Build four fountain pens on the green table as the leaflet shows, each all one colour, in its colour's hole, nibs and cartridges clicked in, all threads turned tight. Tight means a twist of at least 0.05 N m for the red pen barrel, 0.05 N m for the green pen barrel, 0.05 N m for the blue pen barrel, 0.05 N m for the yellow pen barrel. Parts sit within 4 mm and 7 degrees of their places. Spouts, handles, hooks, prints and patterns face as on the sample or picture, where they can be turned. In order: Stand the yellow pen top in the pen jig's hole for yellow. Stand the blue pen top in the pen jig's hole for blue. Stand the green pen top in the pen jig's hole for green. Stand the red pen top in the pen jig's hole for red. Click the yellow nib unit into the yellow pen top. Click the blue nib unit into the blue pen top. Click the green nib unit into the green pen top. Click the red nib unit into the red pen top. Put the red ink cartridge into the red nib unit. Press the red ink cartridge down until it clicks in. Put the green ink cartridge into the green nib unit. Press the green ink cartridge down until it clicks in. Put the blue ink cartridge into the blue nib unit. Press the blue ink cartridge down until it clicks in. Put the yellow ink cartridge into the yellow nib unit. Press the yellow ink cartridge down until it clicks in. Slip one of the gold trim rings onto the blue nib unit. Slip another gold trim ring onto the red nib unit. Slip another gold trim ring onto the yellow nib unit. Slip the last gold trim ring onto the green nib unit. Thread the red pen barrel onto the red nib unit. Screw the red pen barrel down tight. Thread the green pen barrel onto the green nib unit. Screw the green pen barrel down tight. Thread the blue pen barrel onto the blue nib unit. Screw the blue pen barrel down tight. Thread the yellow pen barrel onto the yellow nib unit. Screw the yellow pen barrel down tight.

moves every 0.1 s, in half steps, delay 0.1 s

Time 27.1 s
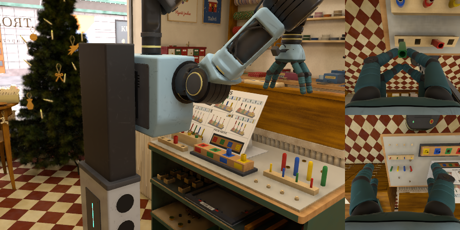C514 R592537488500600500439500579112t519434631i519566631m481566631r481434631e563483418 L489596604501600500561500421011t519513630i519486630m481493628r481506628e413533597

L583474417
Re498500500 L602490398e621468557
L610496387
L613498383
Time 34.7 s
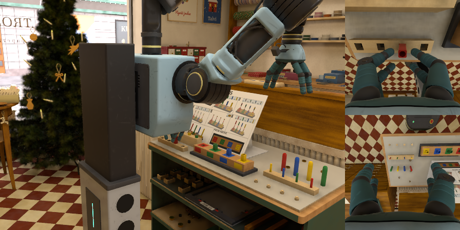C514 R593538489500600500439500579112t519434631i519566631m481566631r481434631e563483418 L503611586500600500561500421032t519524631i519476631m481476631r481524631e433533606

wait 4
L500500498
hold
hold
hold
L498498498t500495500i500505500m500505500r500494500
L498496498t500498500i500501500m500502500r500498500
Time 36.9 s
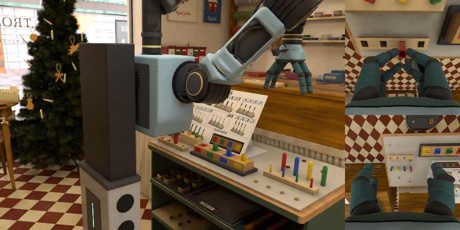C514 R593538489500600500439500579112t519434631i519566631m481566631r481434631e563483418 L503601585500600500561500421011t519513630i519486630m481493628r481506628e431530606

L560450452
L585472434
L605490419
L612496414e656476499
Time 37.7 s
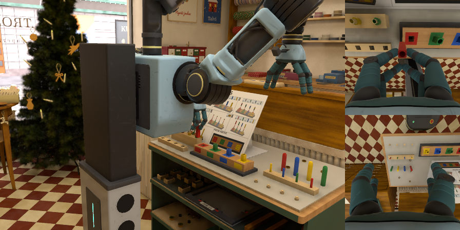C514 R593538488500600500439500579112t519434631i519566631m481566631r481434631e563483418 L530593565499600500561501421011t519513630i519486630m481493628r481506628e469522606

L509516491
L502510498
L500506498
hold
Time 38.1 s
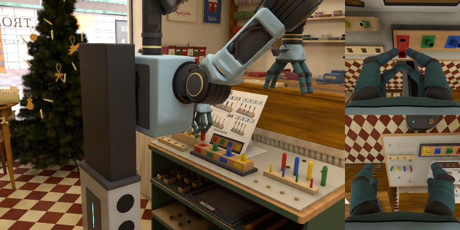C514 R593538488500600500439500579112t519434631i519566631m481566631r481434631e563483418 L532596563500600500561500421011t519513630i519486630m481493628r481506628e471523606

hold
hold
hold
L498512500
L498524498
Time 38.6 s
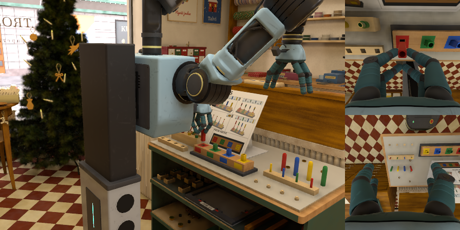C514 R593538488500600500439500579112t519434631i519566631m481566631r481434631e563483418 L532596563500600500561500421011t519513630i519486630m481493628r481506628e471524606

L498532498
L500534498
L500540500500500498500
L500546500
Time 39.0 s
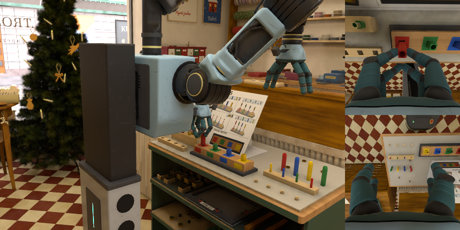C514 R593538488500600500439500579112t519434631i519566631m481566631r481434631e563483418 L533601563500600500561500421011t519513630i519486630m481493628r481506628e473526606

L498542500
L498534500
L498518500
hold
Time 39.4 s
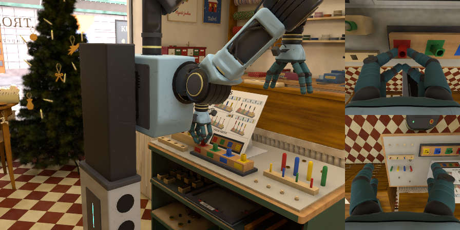C514 R593538488500600500439500579112t519434631i519566631m481566631r481434631e563483418 L533608563500600500561500421011t519513630i519486630m481493628r481506628e474529605

hold
Lt500495498i500509497m500504499r500496499
Lt500498499i500503499m500501499r500499499
Lt500501500i500499500m500499500r500501500
Lt500503500i500497500m500497500r500503500
Lt500505500i500495500m500495500r500505500
Lt500508500i500492500m500490501r500511501
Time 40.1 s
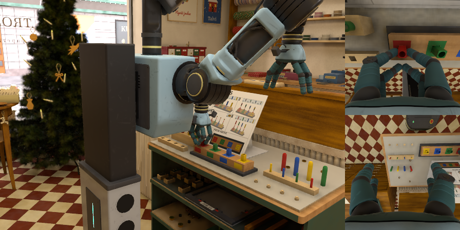C514 R593538488500600500439500579112t519434631i519566631m481566631r481434631e563483418 L533609563500600500561500421015t519515631i519484631m481491628r481508628e474529605

Lt500505500i500495500m500490502r500511502
Li500498500m500492502r500510502
Lm500495502
Lm500497501
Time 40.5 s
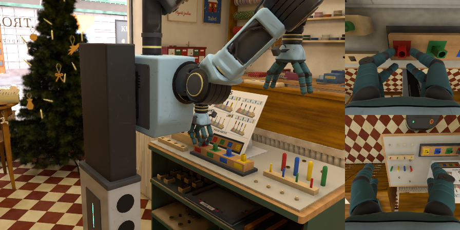C514 R593538488500600500439500579112t519434631i519566631m481566631r481434631e563483418 L533609563500600500561500421027t519521631i519478631m481481630r481519630e474529605

L498498500m500498501r500502501
L498488500
L498474500m500499500
L498448500
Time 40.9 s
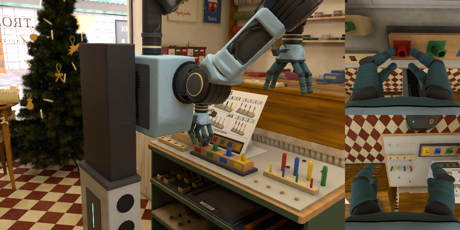C514 R593538488500600500439500579112t519434631i519566631m481566631r481434631e563483418 L533607563500600500561500421026t519521631i519479631m481479631r481521631e473529606

L496430501
L494430513e482466501
L488444528
L475466557
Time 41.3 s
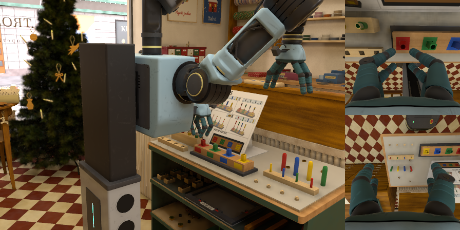C514 R593538488500600500439500579112t519434631i519566631m481566631r481434631e563483418 L532596565501600500561500421026t519521631i519479631m481479631r481521631e470524606

L465484586
L455496615
L448500628
L449500624
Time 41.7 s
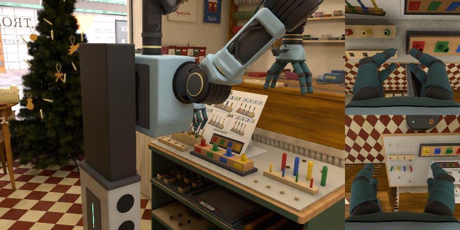C514 R593538488500600500439500579112t519434631i519566631m481566631r481434631e563483418 L526594582501600499561499421026t519521631i519479631m481479631r481521631e455525608

L455502609
L468514580
L480530552
L490546525e500506500
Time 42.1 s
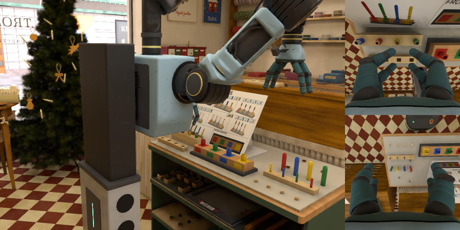C514 R593537489500600500439500579112t519434631i519566631m481566631r481434631e563483418 L520596597501600499561499421026t519521631i519479631m481479631r481521631e445527608

L495554509e508506501
L498548502e510506501
L498536498e510510501
L498522498
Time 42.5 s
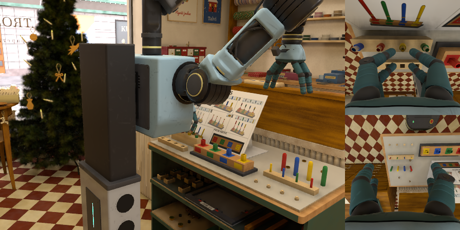C514 R593538489500600500439500579112t519434631i519566631m481566631r481434631e563483418 L519604599500600500561500421026t519521631i519479631m481479631r481521631e446528609

L498512498
L498506500
hold
hold
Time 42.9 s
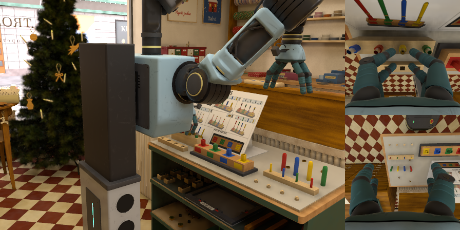C514 R593538488500600500439500579112t519434631i519566631m481566631r481434631e563483418 L519607599500600500561500421026t519521631i519479631m481479631r481521631e446529609

L500500498
hold
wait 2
L498498498t500495501i500505501m500506500r500494500
L498496498i500504501m500504500r500496500
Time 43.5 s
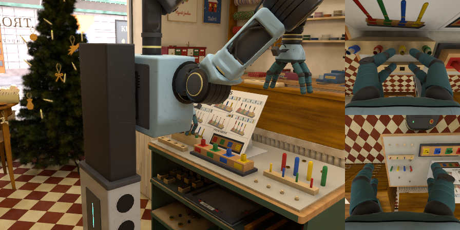C514 R593538488500600500439500579112t519434631i519566631m481566631r481434631e563483418 L519607598500600500561500421025t519520631i519479631m481480631r481521631e447529609

Lt500497499i500506499m500507498r500493498
L498500500t500496500i500504500m500504500r500495500
Lt500495500i500505500m500504500r500495500
Lt500496501
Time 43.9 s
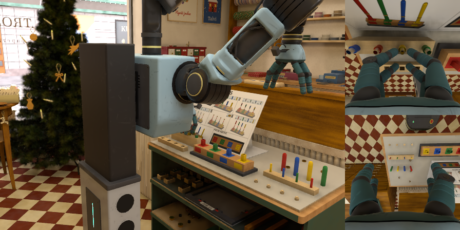C514 R593538488500600500439500579112t519434631i519566631m481566631r481434631e563483418 L519607598500600500561500421013t519515631i519485631m481486631r481514631e446529609

Lt500496500i500505500m500504500r500496500
L500498498t500497499i500504499m500503499r500496499
Lt500495497i500508496m500507497r500492497
L500496498
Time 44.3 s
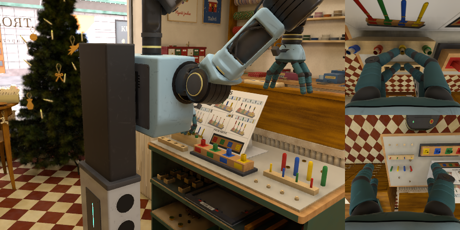C514 R593538488500600500439500579112t519434631i519566631m481566631r481434631e563483418 L519607598500600500561500421008t519512631i519488631m481489630r481509630e447529609

L498488498t500495498i500508497m500506498r500494498
L498472498
L498444500
L498420498
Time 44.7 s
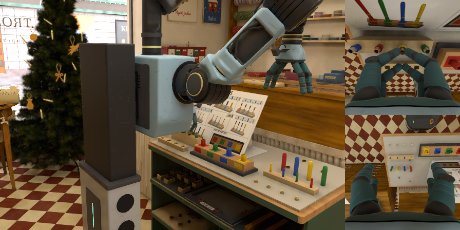C514 R593538489500600500439500579112t519434631i519566631m481566631r481434631e563483418 L519604598501600500561500421006t519511630i519488630m481493629r481506629e446529609

L501402494
L506398487
L517416468500500502500
L531440444
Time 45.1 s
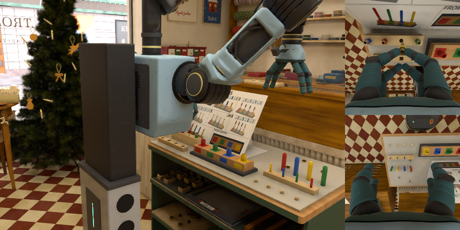C514 R593537488500600500439500579112t519434631i519566631m481566631r481434631e563483418 L520587597501600500561500421006t519511630i519488631m481493629r481506629e445524608

L550466412e573470499
L563484390e596468494
L574496374
L576500368
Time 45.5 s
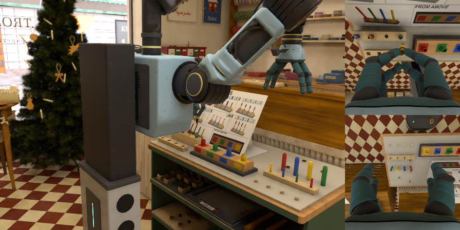C514 R593538489500600500439500579112t519434631i519566631m481566631r481434631e563483418 L529583583500600500561500421006t519511630i519488631m481493629r481506629e454520608

L577500364
L577500364
L577500364
L577500364e624492432
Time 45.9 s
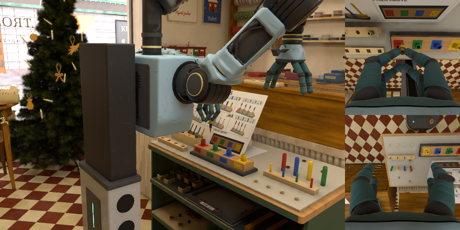C514 R593538488500600500439500579112t519434631i519566631m481566631r481434631e563483418 L543583558499600501561501421006t519511630i519488631m481493629r481506629e481517601

L577500364e619494419
L577500364
L576500368
L571500375
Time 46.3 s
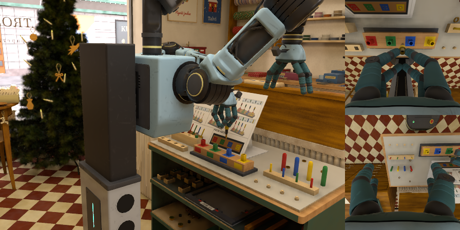C514 R593538488500600500439500579112t519434631i519566631m481566631r481434631e563483418 L557583536499600501561501421006t519511630i519488631m481493629r481506629e501516586

L560502394
L547504416
L528508448
L514514472
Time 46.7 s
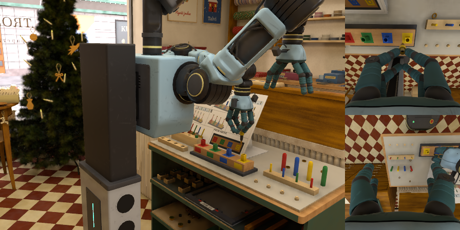C514 R593538488500600500439500579112t519434631i519566631m481566631r481434631e563483418 L566583520499600500561501421006t519511630i519488631m481493629r481506629e511518572

L505514491
L501512496
hold
L498502500
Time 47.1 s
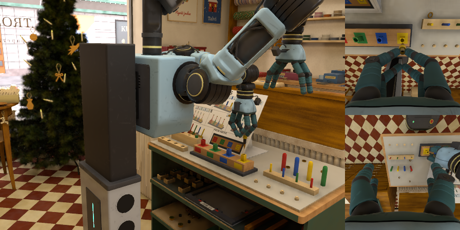C514 R593538488500600500439500579112t519434631i519566631m481566631r481434631e563483418 L567585518500600500561500421006t519511630i519488631m481493629r481506629e512519571

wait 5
L496500501
hold
hold
hold
L497508504t500495498i500510496m500504498r500496498
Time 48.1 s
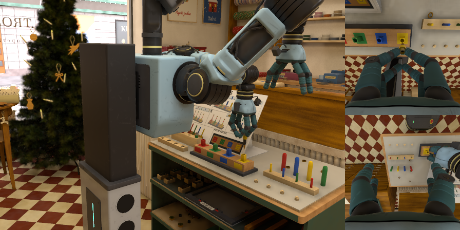C514 R593538488500600500439500579112t519434631i519566631m481566631r481434631e563483418 L567586519500600500561500421006t519511630i519488631m481493629r481506629e512519571

L497518506t500491497i500515493m500509496r500491495
L497532506i500516493m500510496r500490495
L495542503t500492497i500513494m500508496r500492496
L496548501t500496499i500508497m500502499r500497499
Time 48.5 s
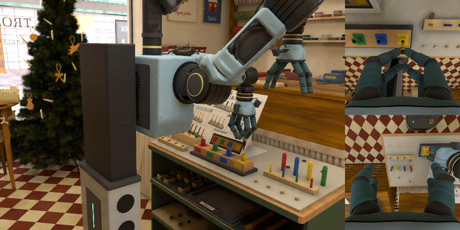C514 R593538488500600500439500579112t519434631i519566631m481566631r481434631e563483418 L567589519500600500561500421005t519511631i519490630m481494629r481505629e512522572

L498548500t500497499i500506498m500501500r500499500
L498548498
L498544498
L496538499t500495498i500507497m500503499r500497499
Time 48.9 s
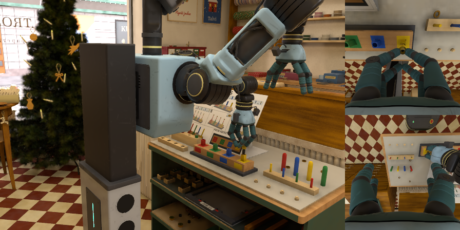C514 R593538488500600500439500579112t519434631i519566631m481566631r481434631e563483418 L567597519500600500561500421006t519511631i519489630m481493629r481506629e513526571

L498528500t500496498i500506497m500502499r500498499
L498520502
L496520499t500495499i500508497m500503499r500497499
L496524501
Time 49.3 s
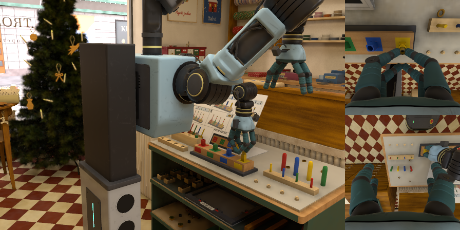C514 R593537488500600500439500579112t519434631i519566631m481566631r481434631e563483418 L567602519500600500561500421005t519511630i519489630m481493629r481506629e514527571

L498526502
Lt500495499
L497524504
L497524504
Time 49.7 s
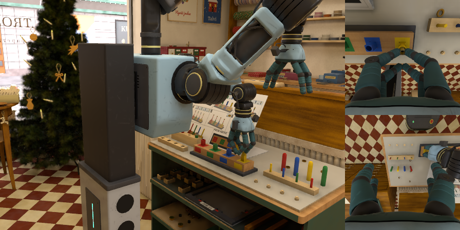C514 R592537488500600500439500579112t519434631i519566631m481566631r481434631e563483418 L567602519502600500561499421005t519510630i519489629m481493629r481506629e514527570

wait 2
L497510504t500498499i500504499m500502499r500498499
L497498504t500501500i500501500m500500499r500500499
L497496504t500502500i500498500m500498500r500502500
L498496502t500504500i500496500m500496500r500504500
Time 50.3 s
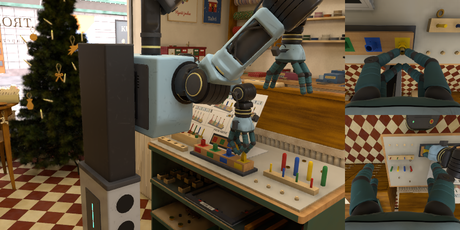C514 R593538488500600500439500579112t519434631i519566631m481566631r481434631e563483418 L567602519501600501561500421007t519511630i519488629m481492629r481507629e514527570

L496486501t500509501i500490501m500489501r500512501
L494474501t500511501i500488501m500489501r500512501
L490460511t500508501i500492501m500491501r500510501
L482456524t500503501i500498501m500495501r500506501
